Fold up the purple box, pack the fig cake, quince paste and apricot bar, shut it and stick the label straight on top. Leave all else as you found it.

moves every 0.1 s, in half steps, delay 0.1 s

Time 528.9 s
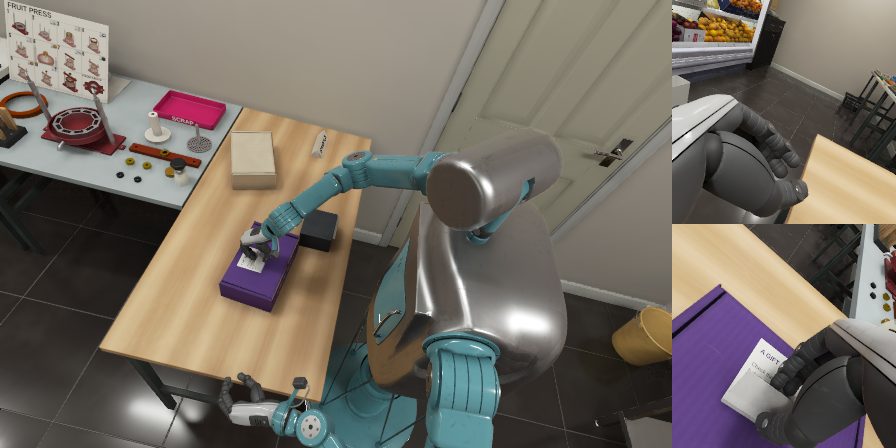C551 R482747406516599495406517531025t516524624i521562624m505567624e550688452 L481733312456546577587500550013t515467624i521440625m505440625e569695234

R508508499t500486501i500521502m499515502
R510508499t500484501i500523501m500519501
R510512499t500485500i501523500m500517501
R510512499t500488499i501522500m500516501
R510512499t499488499i501523500m500515501
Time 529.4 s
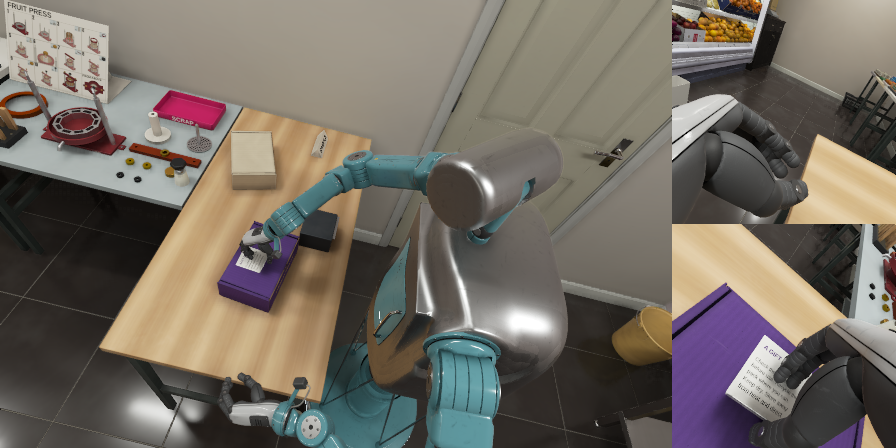C551 R483747406515599495406516531047t516514625i521574624m504578624e550688453 L481733312456545577587500550013t515467624i521440625m505440625e569695234

R510512501t499495499i501520499m500513501
R510514501t500501500i500513499
R510514501t500504500m500503501
Ri500504500m499500502
R506516503i500501500m499498502
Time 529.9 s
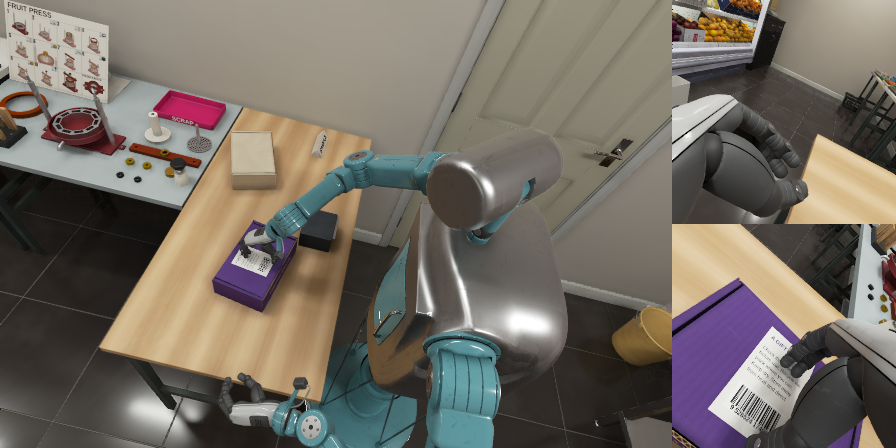C551 R484746405515599495406515531074t515506624i521595624m504594624e551689453 L481733312456545577587500550013t515467624i521440625m505440625e569695234

Ri500498500m499496502
Ri500496501m499496502
Ri500495501m499495502
Ri500493501m499495502
Ri500493500
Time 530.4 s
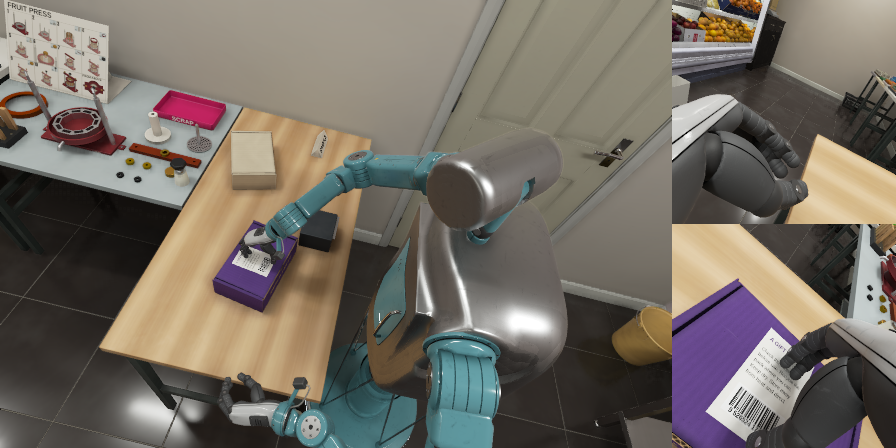C551 R484746405514599495406515531069t515507624i521593625m504590625e551689453 L481733312456545577587500550013t515467624i521440625m505440625e569695234

Ri500494500m500497501
Ri500495500
R508512501i500499500
R504504500
R498498502i500501500m500501501
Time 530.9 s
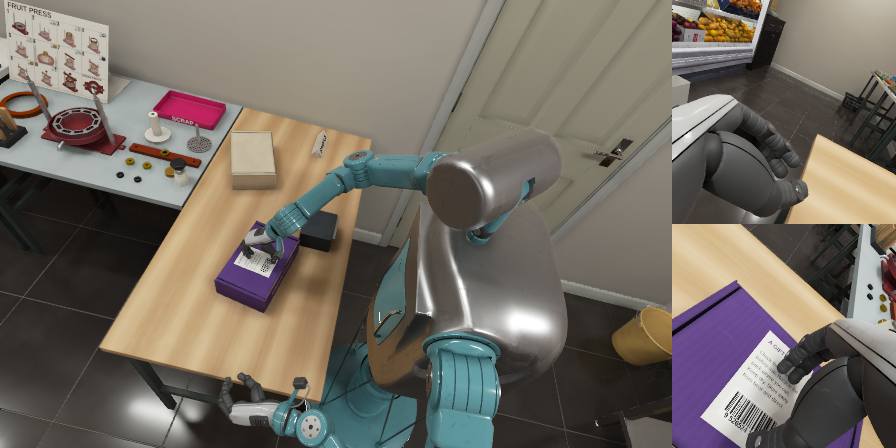C551 R484746406515599495406516531062t515507624i521585625m504585625e551689453 L481733312456545577587500550013t515467624i521440625m505440625e569695234

R490490503497502494500
R486492503497504494500m500502500
R486506501498504496500m500501499
R490518499
R494518501500502498500
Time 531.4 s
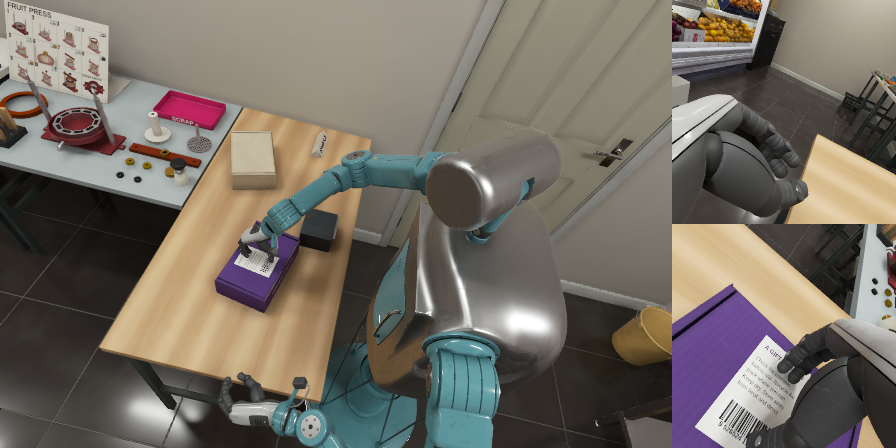C551 R482745406519598493408520533063t515508624i521586625m504586626e549688452 L481733312456546577587500550013t515467624i521440625m505440625e569695234

R496518502m500502500
R496516502i500503500m500503500
R496514502i500505501m500504501
R496510504i501507501m500505501
R498502504i501508501m500505501
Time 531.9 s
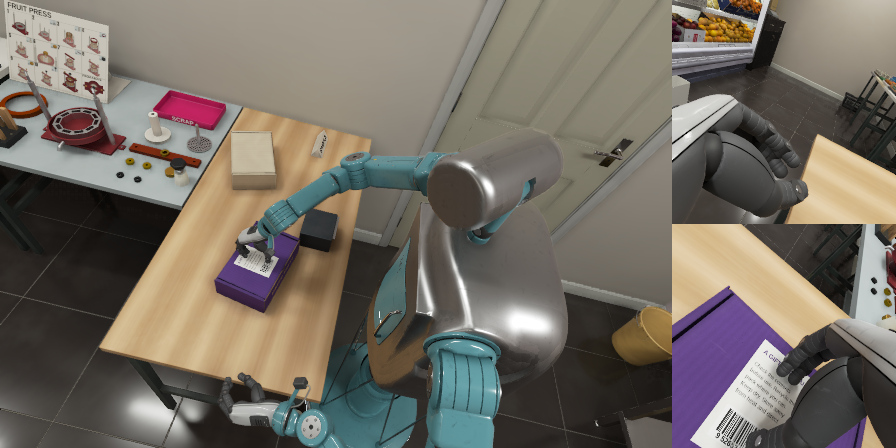C551 R480746406518598493408519533060t515508624i521581625m504583625e548688451 L481733312456545577587500550013t515467624i521440625m505440625e569695234

R504494502i501508500m500505500
R519488496m500503500
R539486488i500503500m500499500e510496515
R559492478i500498500e518502518
R569498475i500496500
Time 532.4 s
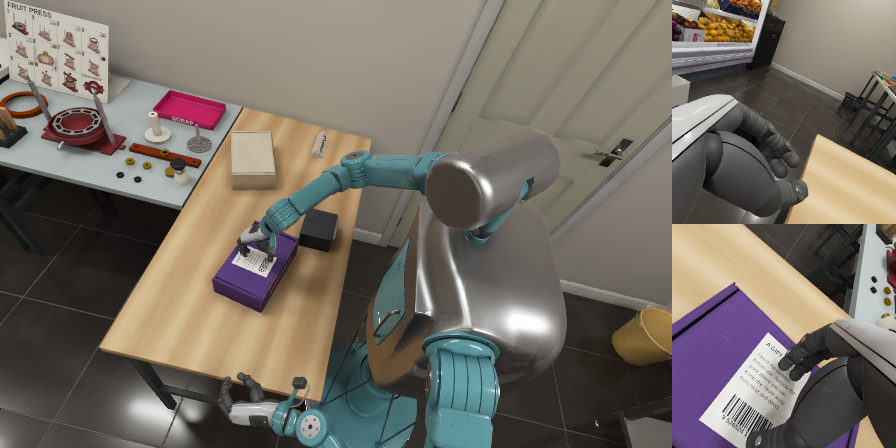C551 R484744405519598493408521533067t515508624i522590625m504589625e549687452 L481733312456546577587500550013t515467624i521440625m505440625e569695234

R563508476m500499500
R546516485m500499500
R527520491
R513520495
R504518498
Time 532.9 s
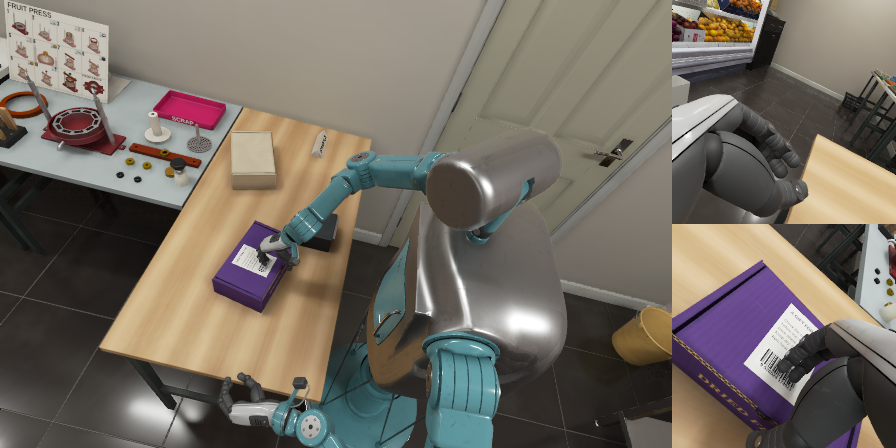C551 R497746400520598493408521533064t515507624i522587625m504587625e554691455 L481733312456546577587500550013t515467624i521440625m505440625e569695234

R506518499
R508516497
R510514497
R510506497
R508496501
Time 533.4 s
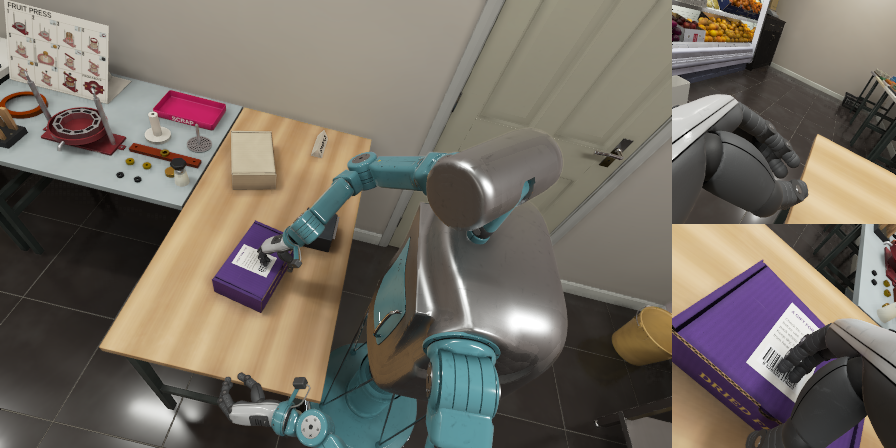C551 R497746400517598493408518534064t515507624i521587625m504586625e555691455 L481733312456546577587500550013t515467624i521440625m505440625e569695234

R511476509502498502500
R522450520505500513500
R541432532508500523500e529474545
R556424540511500529500e542470555
R554432538511500529500e545474549
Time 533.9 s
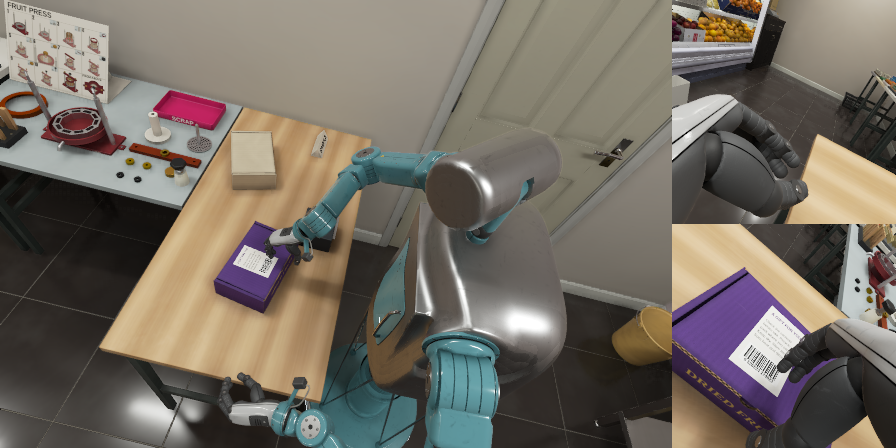C551 R503737404509600496406510534064t515507624i522586625m504586625e559688461 L481733312456545577587500550013t515467624i521440625m505440625e569695234

R543450529508500523500
R526470519505500513500
R511488509504500504500
R502498502
hold
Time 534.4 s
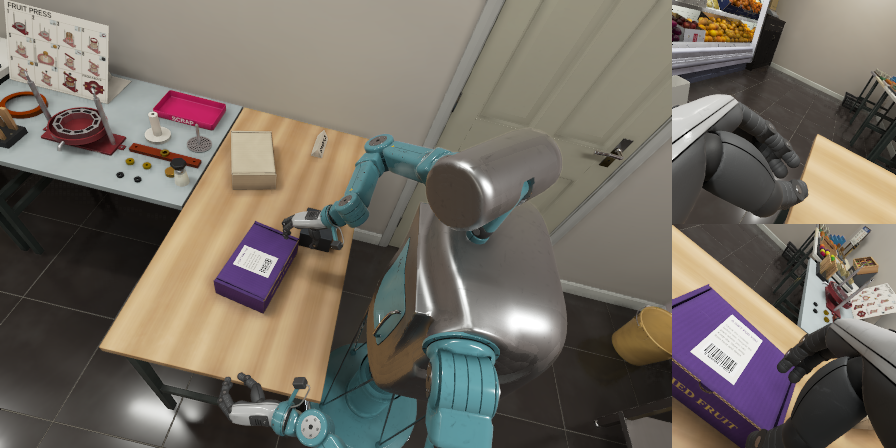C551 R511725411492600503406491534064t515507624i522586625m504586625e567684469 L481733312456546577587500550013t515467624i521440625m505440625e569695234

hold
Lt500504500i500496500m500496500
Lt500509500i500490500m500490500
Lt500514500i500486500m500485500
Lt500515500i500485500m500485500
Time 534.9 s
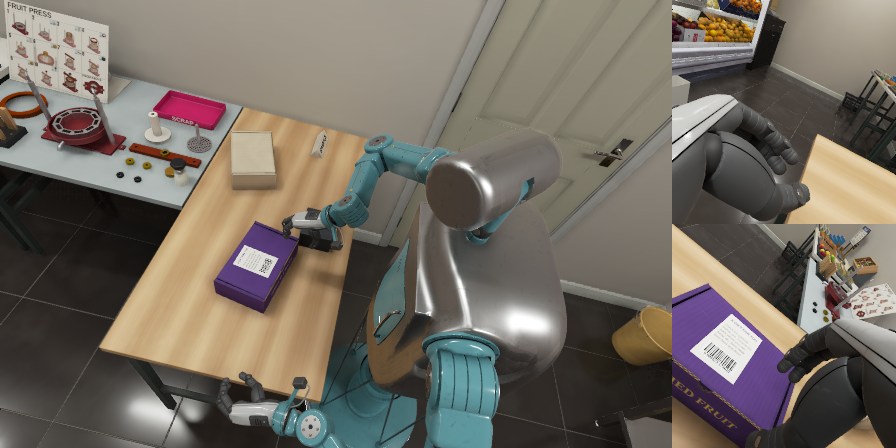C551 R511726411492600503406491534064t515507624i522586625m504586625e566684469 L481733312456546577587500550025t515473624i521433625m505433625e569695234

hold
hold
hold
hold
hold
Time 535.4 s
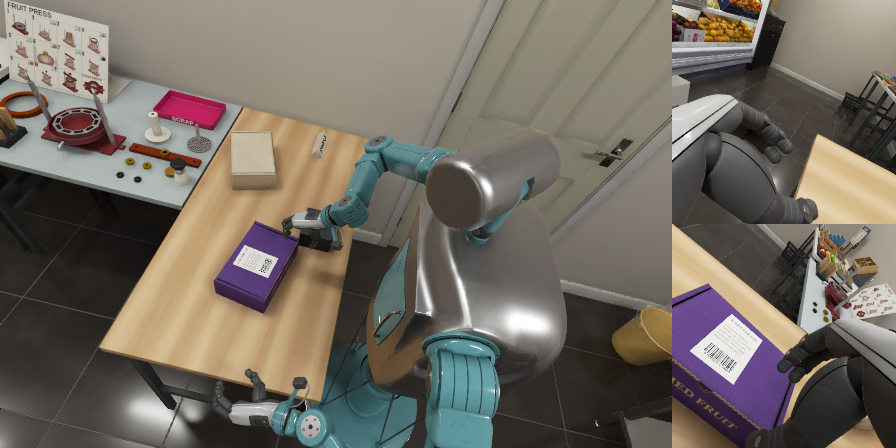C551 R511726411492600503406491534064t515507624i522586625m504586625e566684469 L481733312456546577587500550050t515486624i521421625m504421625e569695234

hold
hold
hold
hold
hold
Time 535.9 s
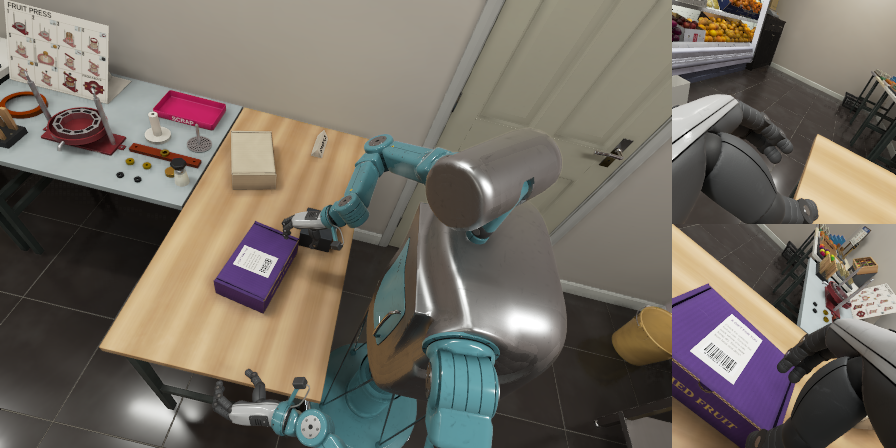C551 R511726410492600503406491534064t515507624i522586625m504586625e566684469 L481733312456546577587500550050t515486624i521421625m504421625e569695234

done
